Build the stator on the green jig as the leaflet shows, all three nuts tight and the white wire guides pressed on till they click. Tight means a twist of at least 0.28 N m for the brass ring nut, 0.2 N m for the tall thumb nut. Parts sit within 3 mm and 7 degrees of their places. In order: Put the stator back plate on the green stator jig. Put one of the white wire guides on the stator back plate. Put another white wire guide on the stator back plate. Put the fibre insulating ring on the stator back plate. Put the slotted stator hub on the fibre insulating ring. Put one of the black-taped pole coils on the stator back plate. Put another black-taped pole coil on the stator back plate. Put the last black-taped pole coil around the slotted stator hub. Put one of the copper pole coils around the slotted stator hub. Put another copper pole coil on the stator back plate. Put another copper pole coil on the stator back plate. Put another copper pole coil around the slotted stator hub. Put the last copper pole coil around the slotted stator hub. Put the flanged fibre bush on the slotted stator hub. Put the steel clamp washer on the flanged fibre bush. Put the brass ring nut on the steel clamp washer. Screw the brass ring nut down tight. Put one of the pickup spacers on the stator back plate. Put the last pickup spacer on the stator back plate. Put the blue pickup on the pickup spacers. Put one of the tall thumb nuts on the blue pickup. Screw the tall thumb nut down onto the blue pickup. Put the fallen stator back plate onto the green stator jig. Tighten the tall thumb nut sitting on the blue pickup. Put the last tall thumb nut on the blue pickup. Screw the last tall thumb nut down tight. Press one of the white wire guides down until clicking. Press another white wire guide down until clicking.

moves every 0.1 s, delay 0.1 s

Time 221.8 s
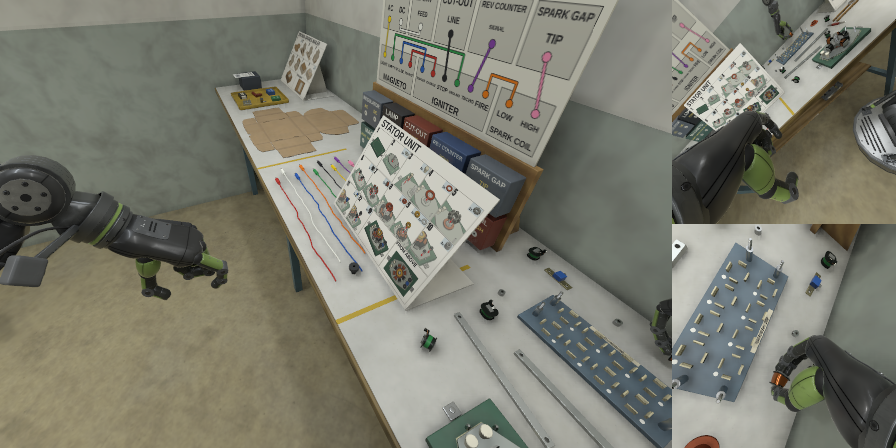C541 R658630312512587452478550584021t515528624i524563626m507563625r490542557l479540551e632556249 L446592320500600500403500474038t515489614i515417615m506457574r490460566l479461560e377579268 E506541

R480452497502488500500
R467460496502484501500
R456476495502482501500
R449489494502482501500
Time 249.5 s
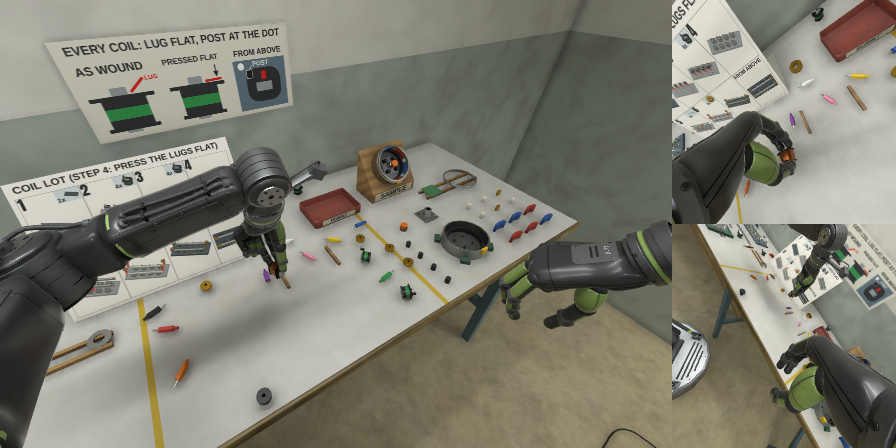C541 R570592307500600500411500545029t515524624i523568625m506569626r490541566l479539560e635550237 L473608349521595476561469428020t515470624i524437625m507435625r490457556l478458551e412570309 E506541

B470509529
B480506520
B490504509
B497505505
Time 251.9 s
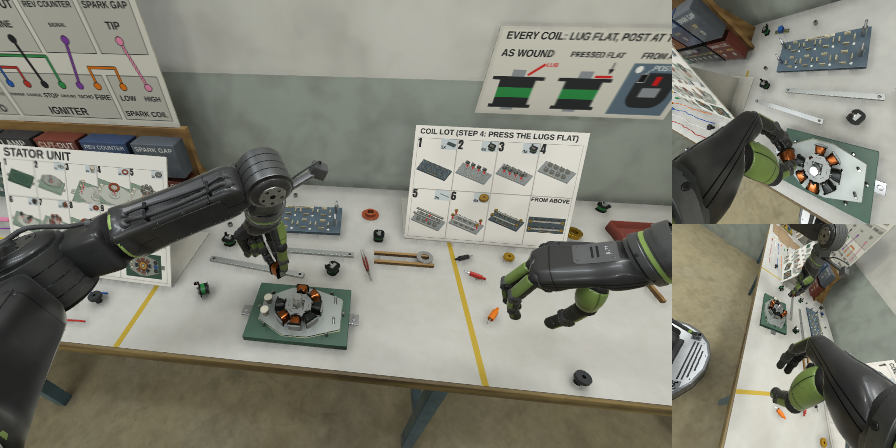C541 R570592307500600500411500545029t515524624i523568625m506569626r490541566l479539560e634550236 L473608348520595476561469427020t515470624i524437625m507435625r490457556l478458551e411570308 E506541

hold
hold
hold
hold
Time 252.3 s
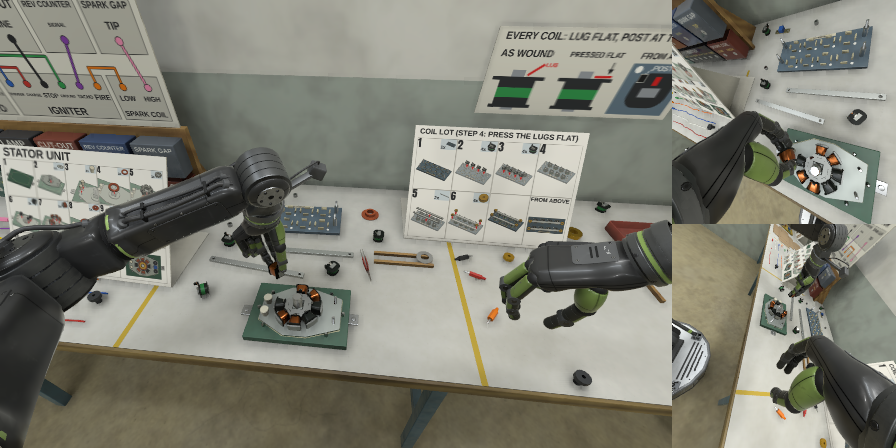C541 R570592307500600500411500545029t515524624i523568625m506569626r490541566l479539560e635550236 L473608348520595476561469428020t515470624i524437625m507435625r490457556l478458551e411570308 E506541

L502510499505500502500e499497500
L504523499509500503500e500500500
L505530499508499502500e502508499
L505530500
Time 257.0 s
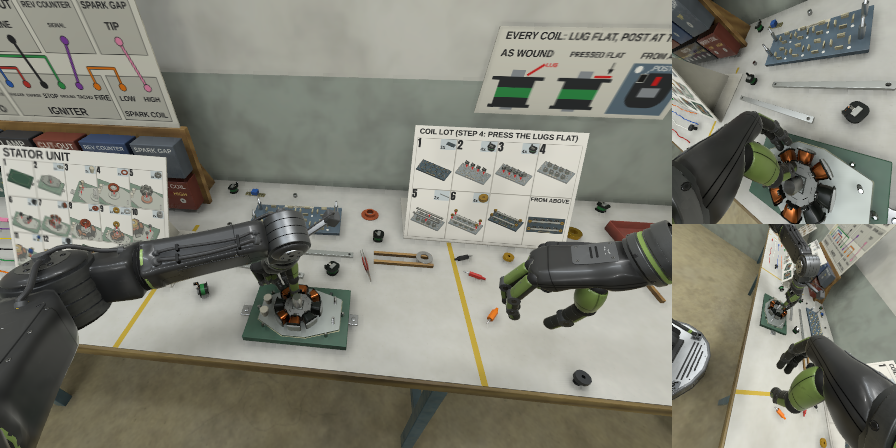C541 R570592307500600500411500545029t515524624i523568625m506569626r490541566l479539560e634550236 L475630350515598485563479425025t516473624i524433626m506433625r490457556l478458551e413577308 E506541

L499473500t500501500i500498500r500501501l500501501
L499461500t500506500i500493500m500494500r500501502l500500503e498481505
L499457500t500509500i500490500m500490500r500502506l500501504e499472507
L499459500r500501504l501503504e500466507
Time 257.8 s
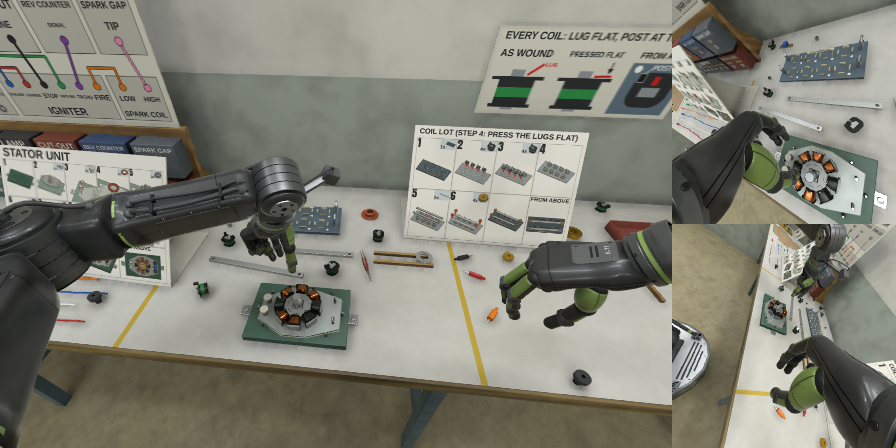C541 R570592307500600500411500545029t515524624i523568625m506569626r490541566l479539560e634550236 L475608350515598486563480425045t515483624i524423626m506423625r490461563l478461558e412562311 E506541

Lr500499502 B501500499
B507504493
Lr500499501 B518512481
B531519467
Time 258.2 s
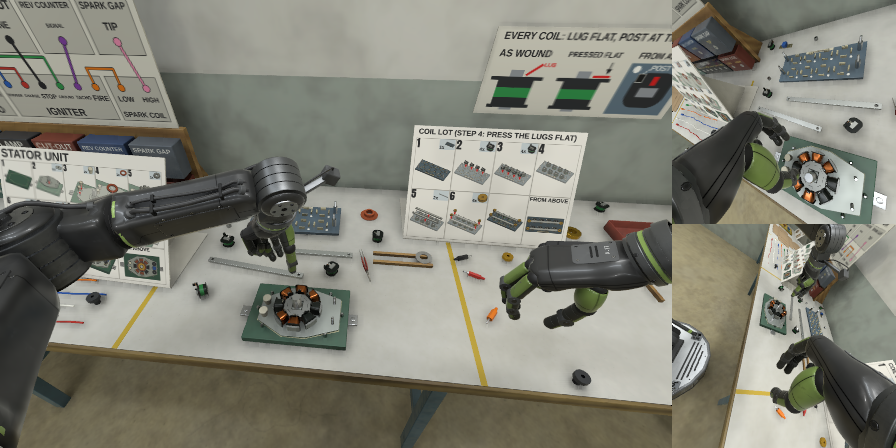C541 R570592307500600500411500545029t515524624i523568625m506569626r490541566l479539560e634550237 L475608350515598486563480425046t515483624i524423626m506423625r490460565l479461560e412562312 E506541

B541524458
L498502505 B548528451
L500501503500500500500 B549529450
B546527452
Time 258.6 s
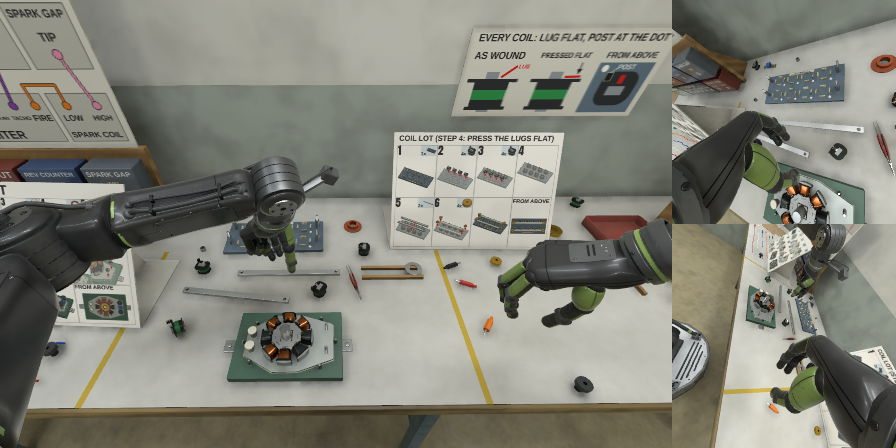C541 R570592307500600500411500545029t515524624i523568625m506569626r490541566l479539560e635550237 L475608350515598486563479425046t515483624i524423626m506423625r490460566l479461560e413562311 E506541

B539523459
B529517470
B516510483
hold
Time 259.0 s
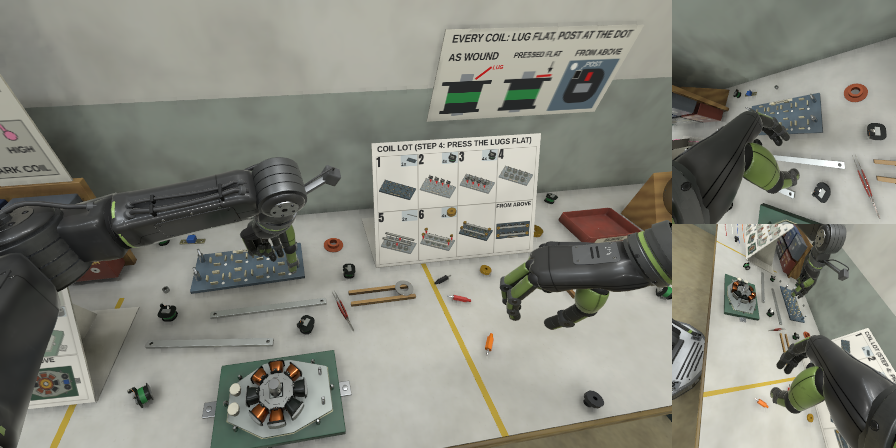C542 R570592306500600500411500545029t515524624i523568625m506569626r490541566l479539560e635550234 L476608349515598486563479425046t515483624i524423626m506423625r490460566l479461560e413562309 E506541

hold
hold
hold
hold
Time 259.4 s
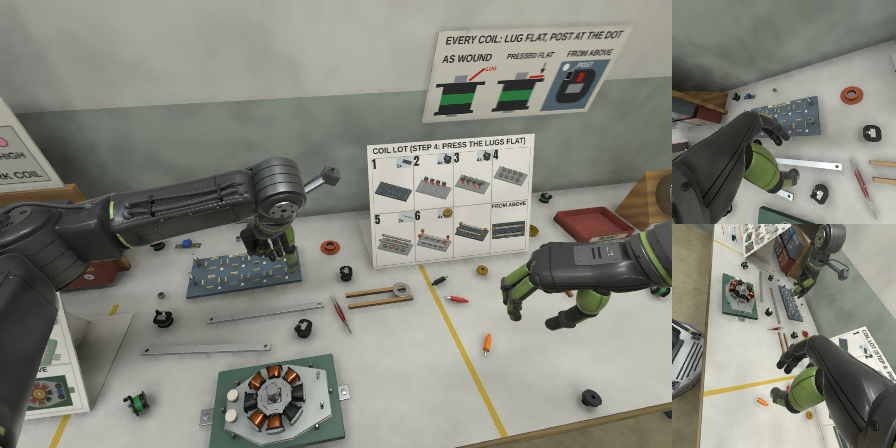C541 R570591307500600501411500545029t515524624i523568625m506569626r490541566l479539560e634550236 L475607350515598486563480425046t515483624i524423626m506423625r490460566l479461560e412562311 E506541

hold
hold
hold
hold
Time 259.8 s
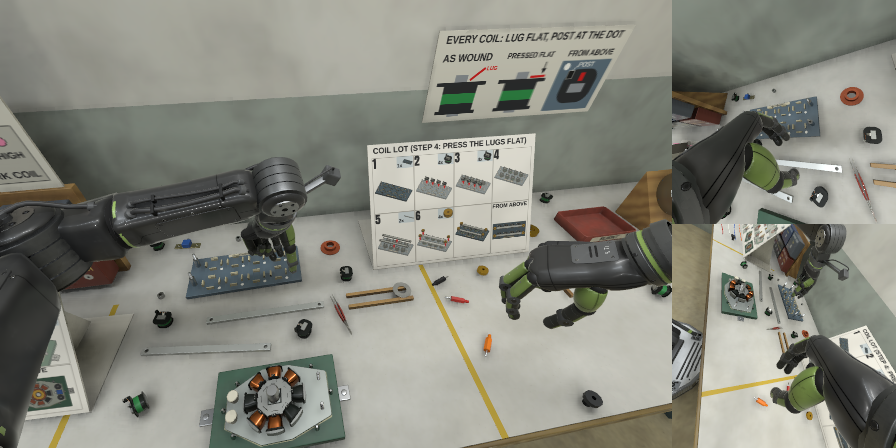C541 R570592307500600500411500545029t515524624i523568625m506569626r490541566l479539560e634550236 L476608350515598486563480425046t515483624i524423626m506423625r490460566l479461560e413562310 E506541

hold
L505501511501504501500
L513502524502509502500
L519502533503513502500
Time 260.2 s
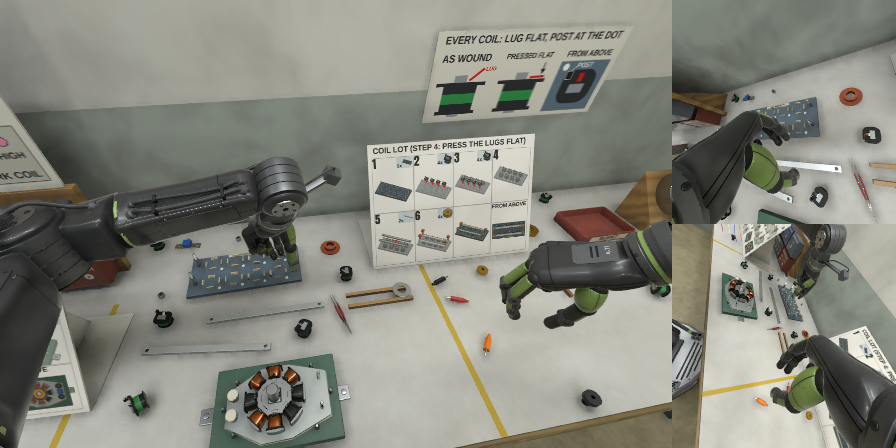C541 R570592307500600500411500545029t515524624i523568625m506569626r490541566l479539560e634550236 L477608352514598486561481423046t515483624i524423626m506423625r490460566l479461560e414562312 E506541

L522502539504516503500
L524503542505517503500
L524503542505517502500e530496509
L523505542505518502500
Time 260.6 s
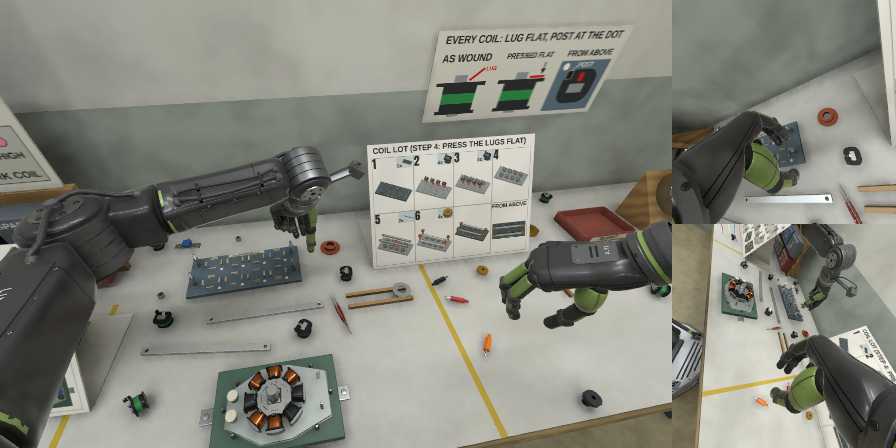C541 R570592307500600500411500545029t515524624i523568625m506569626r490541566l479539560e634550236 L486610369507599488543487411046t515483624i524423626m506423625r490460566l479461560e425561315 E506541

L522509540506518502500
L519520535506517501500
L515530527506516501500
L508533516505514501500
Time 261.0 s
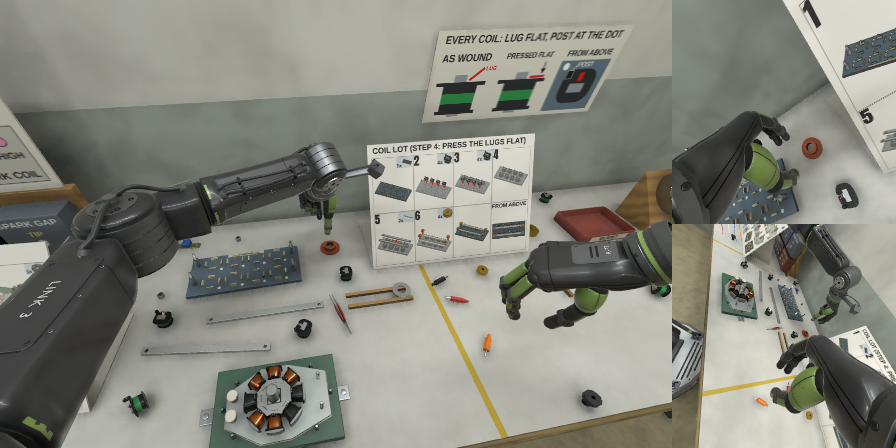C541 R570592307500600500411500545029t515524624i523568625m506569626r490541566l479539560e634550236 L496615387501600494518494402046t515483624i524423626m506423625r490460566l479461560e438563318 E506541

L503529506504511500500
L500516501503506499500
L499505498
hold
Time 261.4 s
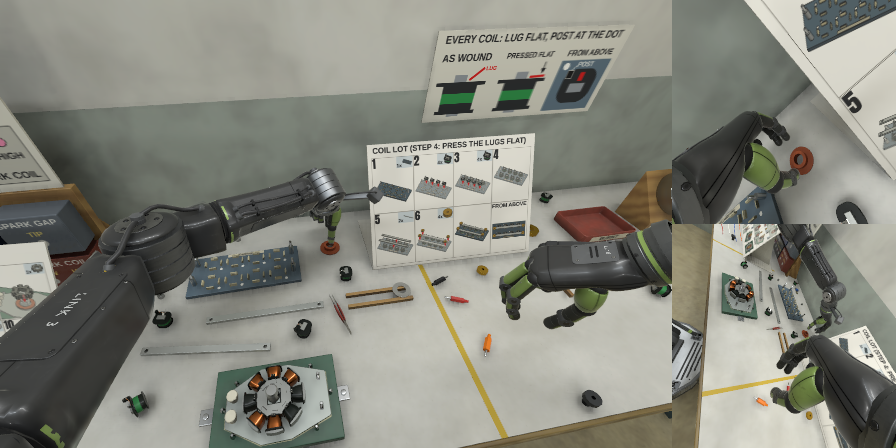C541 R570592307500600500411500545029t515524624i523568625m506569626r490541566l479539560e634550236 L499627391500600499502499400046t515483624i524423626m506423625r490460566l479461560e441569317 E506541

hold
L498509500
L497518500e504506499
L498521499
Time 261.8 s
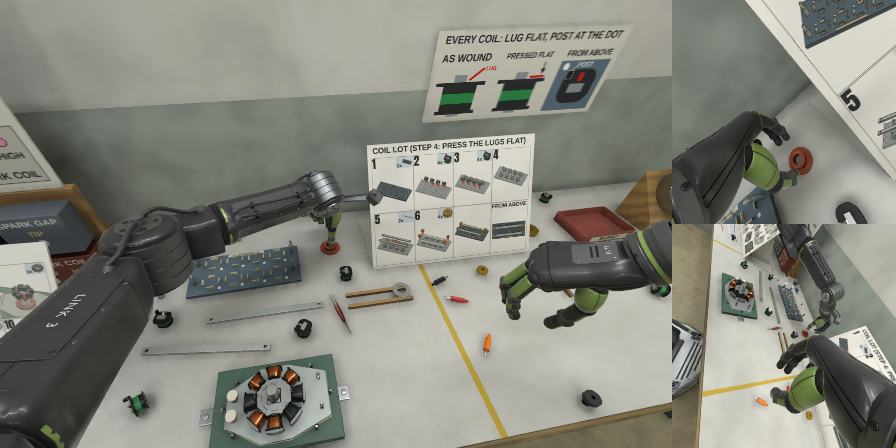C541 R570592307500600500411500545029t515524624i523568625m506569626r490541566l479539560e634550236 L498628392500600500502500400046t515483624i524423626m506423625r490460566l479461560e441570317 E506541

L499518499
L499514498
L499508499
hold
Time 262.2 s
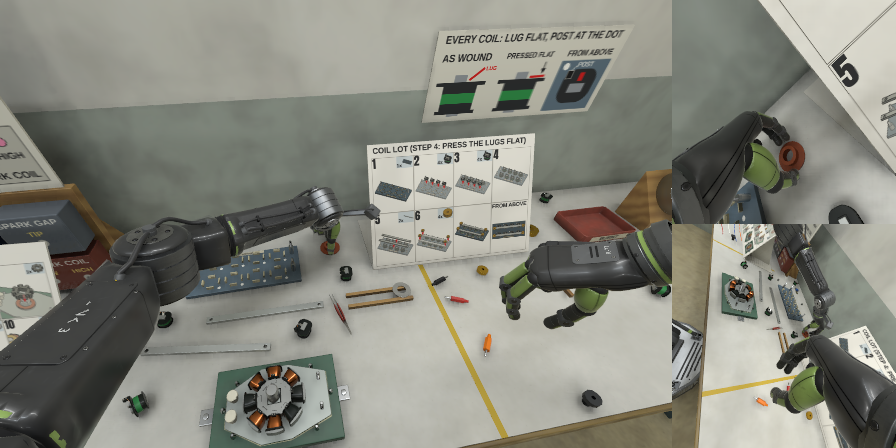C541 R570592307500600500411500545029t515524624i523568625m506569626r490541566l479539560e634550236 L498637391500600499502499400046t515483624i524423626m506423625r490460566l479461560e442574316 E506541

hold
L499499499t500495501i500505500m500504501
hold
Lt500495500i500506500m500505500
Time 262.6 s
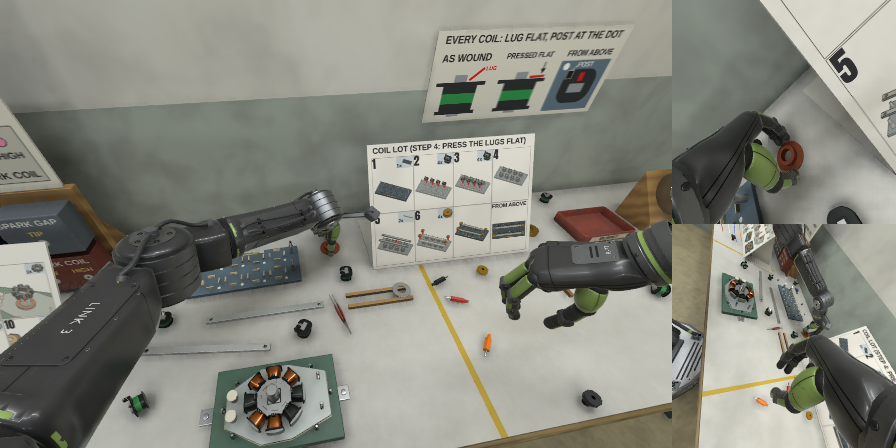C541 R570592307500600500411500545029t515524624i523568625m506569626r490541566l479539560e634550236 L498638392500600500502500400043t515482624i524424626m506424625r490460566l479461560e442574316 E506541

Lt500494500i500506500m500506500
Lt500494500i500506500m500506500
Lt500495500i500506500m500505500
Lt500499500i500506500m500501500
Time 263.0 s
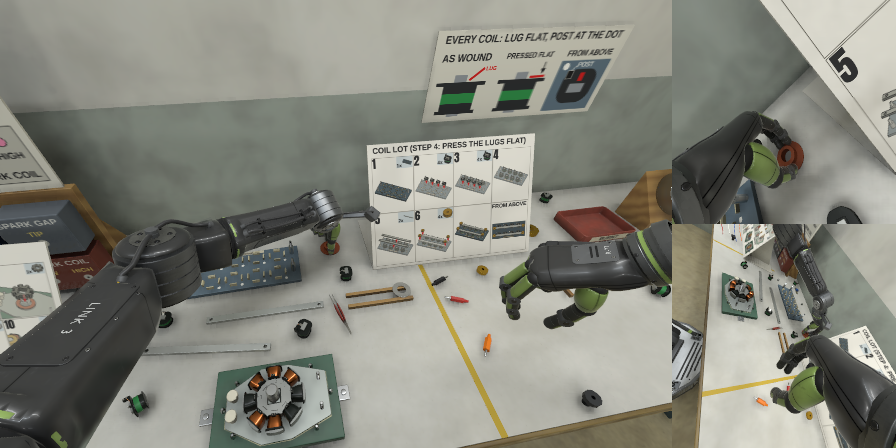C541 R570592307500600500411500545029t515524624i523568625m506569626r490541566l479539560e634550236 L498638392500600500502500400029t515475625i524432626m506431626r490460566l479461560e442574316 E506541

Lt500498499i500501499m500501499
Lt500493498i500502499m500503499l500500499
Lt501488497i499503499m500505498r500500497l500500497
Lt501490498i499504499
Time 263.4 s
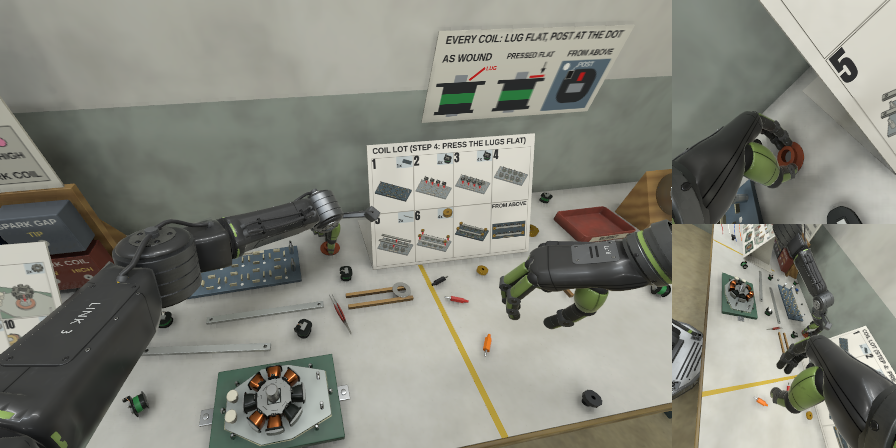C541 R570592307500600500411500545029t515524624i523568625m506569626r490541566l479539560e634550236 L498638392500600500502500400026t515475625i524434625m506432625r490460566l479461560e442574316 E506541

Lr500500497l501500497
Li499505499r500500497l501499497
hold
Lt501490498r500500497l500500498
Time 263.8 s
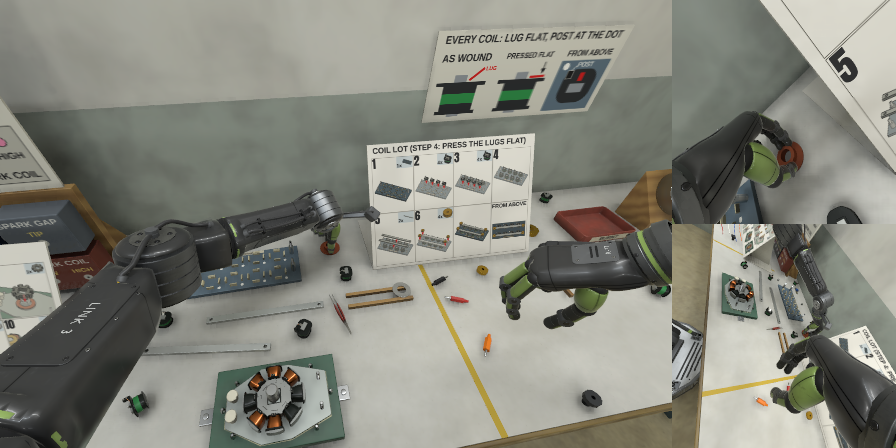C541 R570592307500600500411500545029t515524624i523568625m506569626r490541566l479539560e634550236 L498638392500600500502500400025t515473624i524435625m506432625r490460562l479460556e442574316 E506541

L499498499r500499497l500500498
L499495499l500500498
L499490499m500505499r500499498l500499498
L499480499
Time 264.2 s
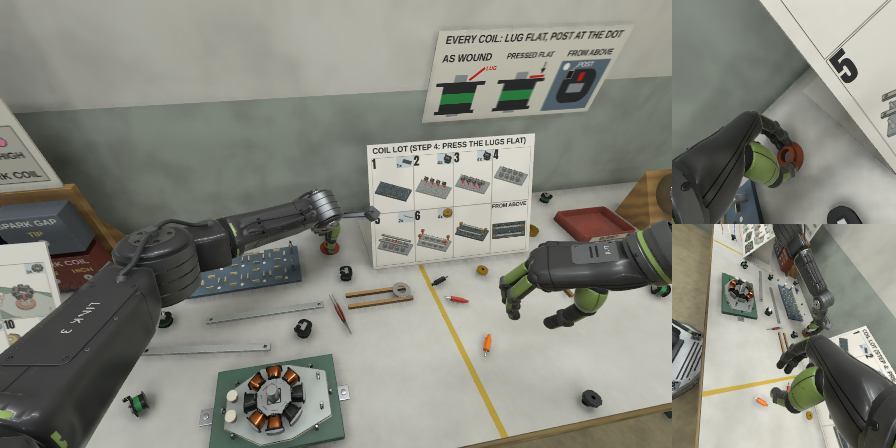C541 R570592307500600500411500545029t515524624i523568625m506569626r490541566l479539560e634550236 L498637392500600500502500400025t515473624i524435626m506432625r490459558l479460553e442574316 E506541

L499472499
L499468500t500491498r499499499l500499499
L499470499
L499481499
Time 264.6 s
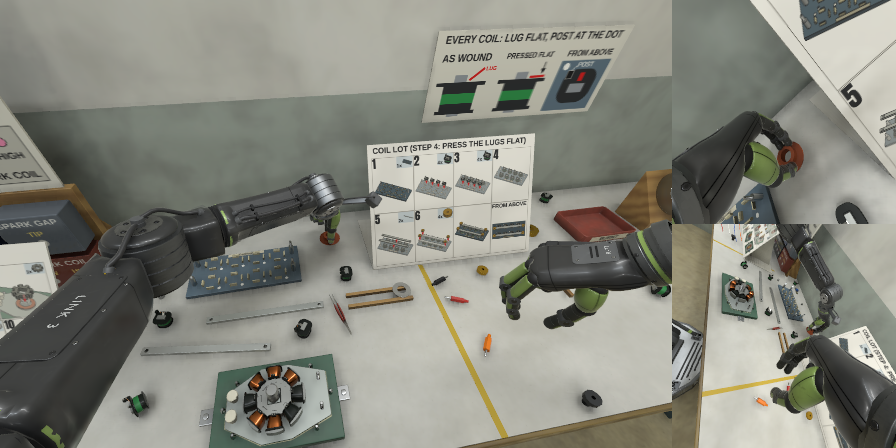C541 R570592307500600500411500545029t515524624i523568625m506569626r490541566l479539560e634550236 L498627392500600500502500400025t515473624i524435626m506432626r490459557l478459552e440569317 E506541

Lr500498499
hold
hold
L499491499500505500500e497493501
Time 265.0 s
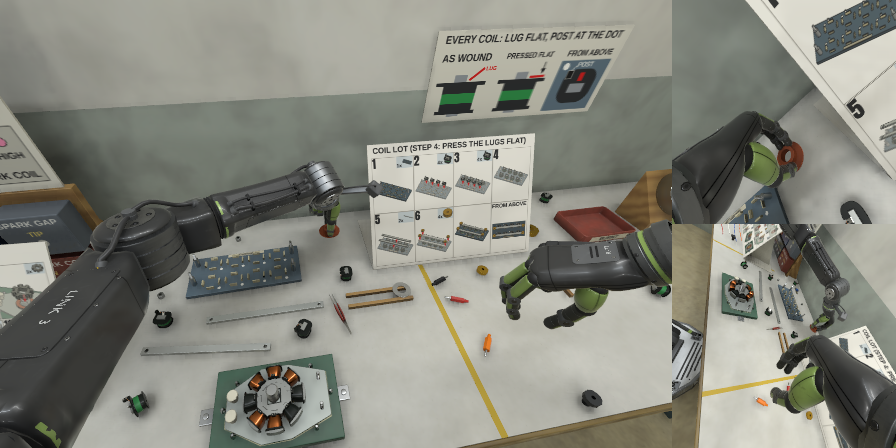C541 R570592307500600500411500545029t515524624i523568625m506569626r490541566l479539560e634550236 L498622392500600500502500400025t515473624i524435626m506432626r490457556l478458551e439567317 E506541

L499482498500510500500
L497475494500514500500
L496473488500517500500
L495476482500518499500
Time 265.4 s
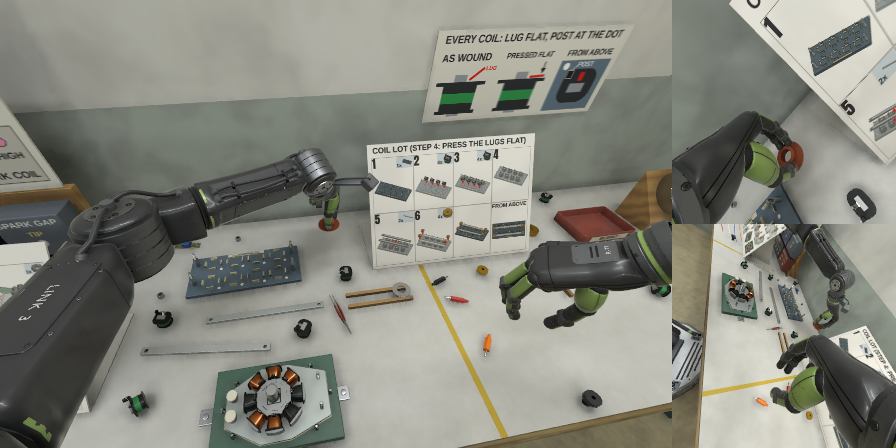C541 R570592307500600500411500545029t515524624i523568625m506569626r490541566l479539560e634550236 L498615390500600500485500401025t515473624i524435626m506432626r490457556l478458551e435563317 E506541

L493482476500518499500
L492489472500518500500t501489498m500507498
L492494470499518500500t501488497i499506498m500507497e472496491
L492498469499518500500
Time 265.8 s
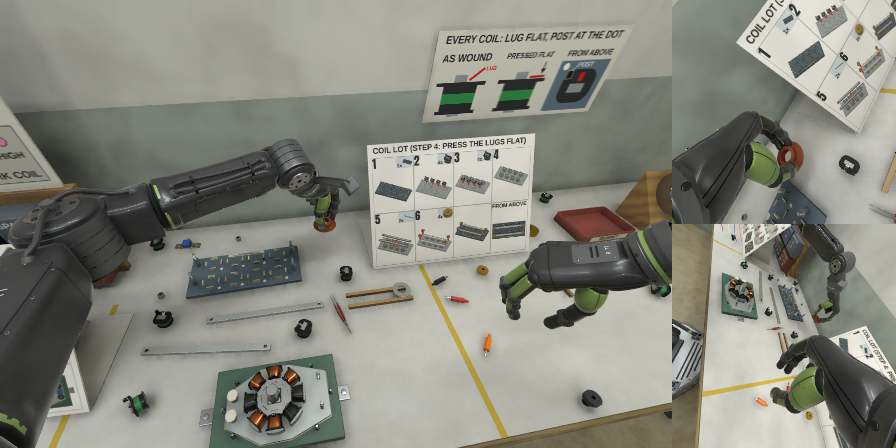C541 R570592307500600500411500545029t515524624i523568625m506569626r490541566l479539560e634550236 L495608379500600500458500409025t515473625i523435626m506433626r490457556l478458551e423561315 E506541

L492499469499518500500
L492499468499518499500m500506498
L492499469499518499500
L492500469499518500500
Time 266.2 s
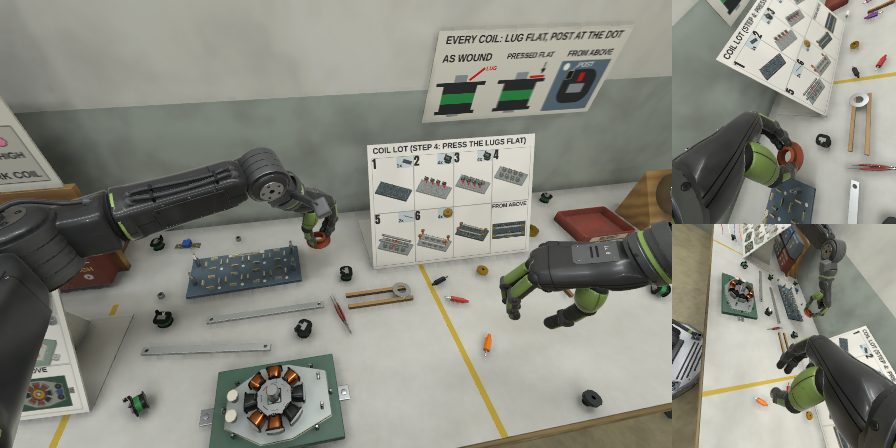C541 R570592307500600500411500545029t515524624i523568625m506569626r490541566l479539560e634550236 L492608366500600500435500424024t515473624i523436625m506433625r490457556l478458551e411561310 E506541

L493499469500518500500
L492499469500517500500
L492499469499518500500
L492499469499518499500e485499489
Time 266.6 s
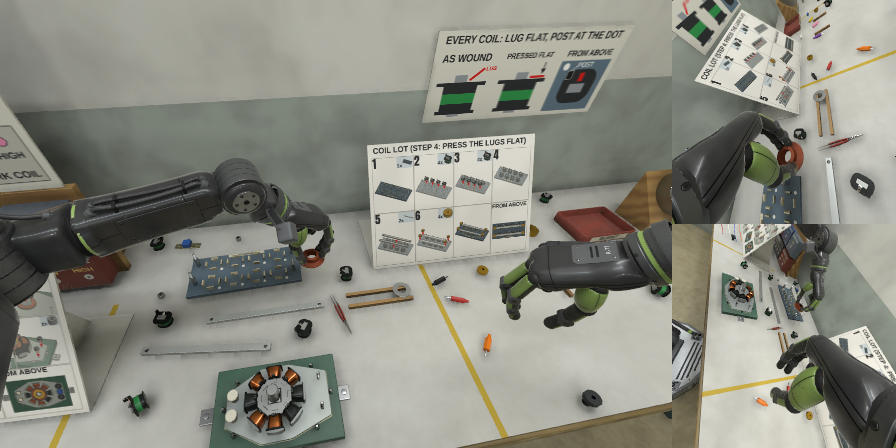C541 R570592307500600500411500545029t515524624i523568625m506569626r490541566l479539560e634550236 L489608352500600501417500444024t515473624i523435625m506433625r490457556l478458551e402562305 E506541

L492499469499518499500e487498490
L492499469499518500500
L492499469499518500500
L493499469500518500500
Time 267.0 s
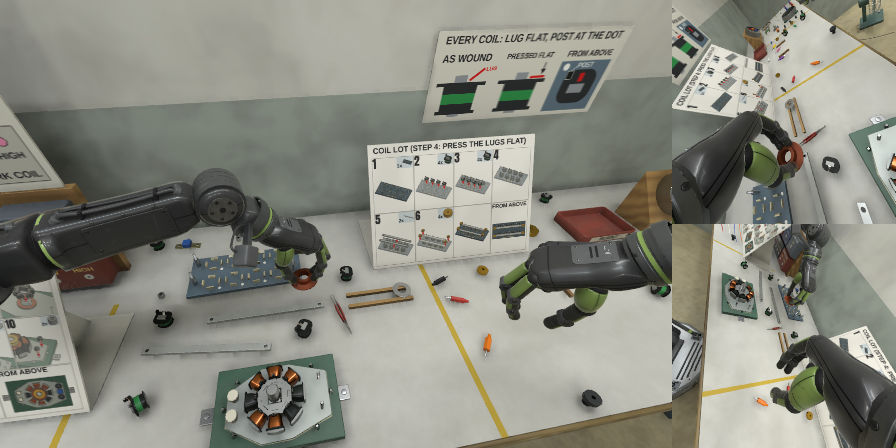C541 R570592307500600500411500545029t515524624i523568625m506569626r490541566l479539560e635550236 L486608339500600500405500470024t515473624i523435625m506433625r490457556l478458551e396562300 E506541

L493499470500518500500
L492499469499518500500
L492499469499518500500
L492499469499518500500
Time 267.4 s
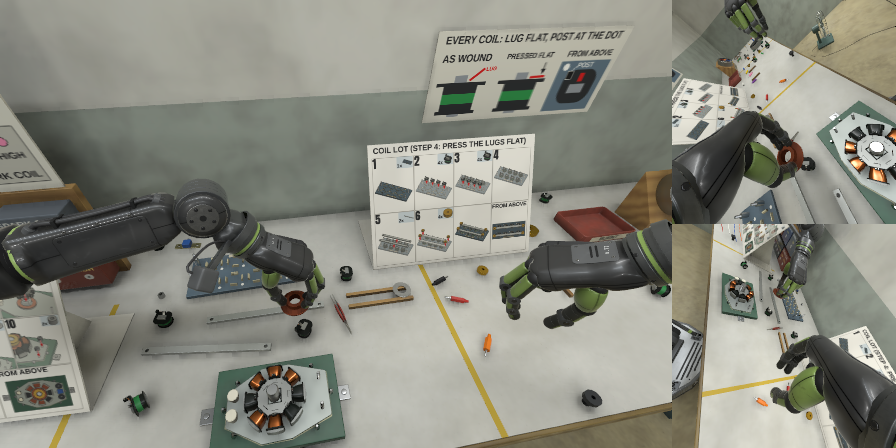C541 R570592307500600500411500545029t515524624i523568625m506569626r490541566l479539560e634550236 L483608325500600500400500497024t515473624i523435625m506433625r490457556l478458551e391563296 E506541

L493499470499517500500
L492500469500518500500e494497494
L492500469500518500500
L493501469499518500500
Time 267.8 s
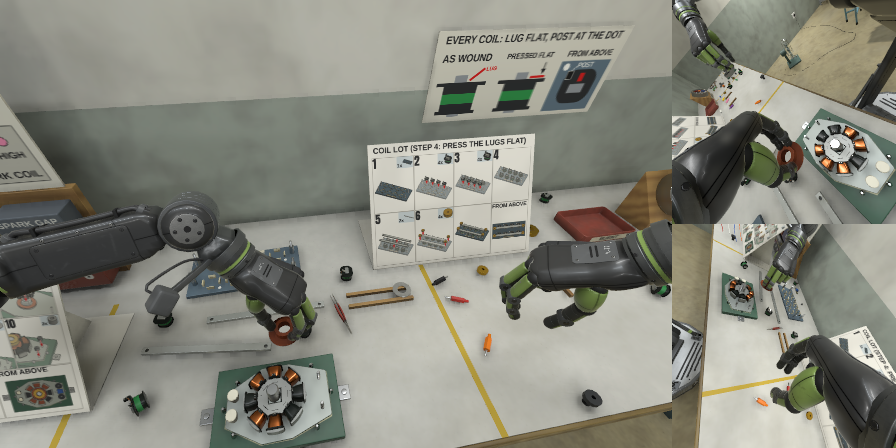C541 R570592307500600500411500545029t515524624i523568625m506569626r490541566l479539560e635550236 L479608312500600500403500525024t515473624i523436625m506433625r490457556l478458551e388563293 E506541

L493503470499518500500
L493509473500518500500
L494515476500516500500
L496519484499512500500
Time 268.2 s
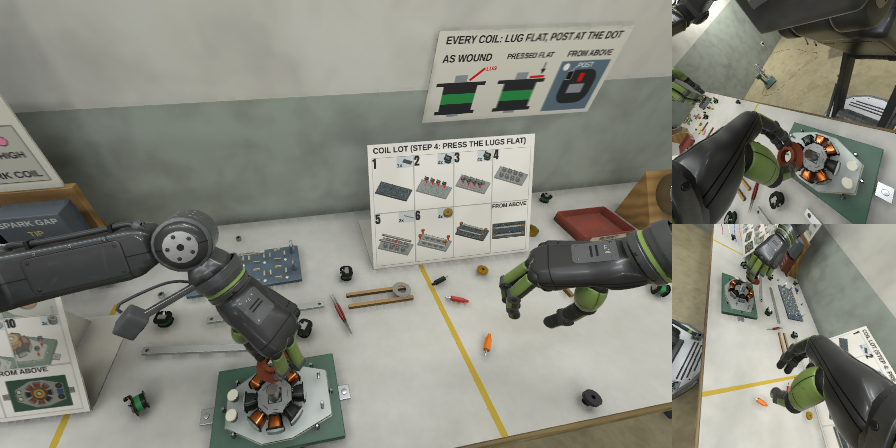C541 R570592307500600500411500545029t515524624i523568625m506569626r490541566l479539560e635550237 L477611300500600500413500550024t515473624i523436625m506433625r490457556l478458551e387564291 E506541

L498521492499507500500
L499514497500503500500
hold
hold
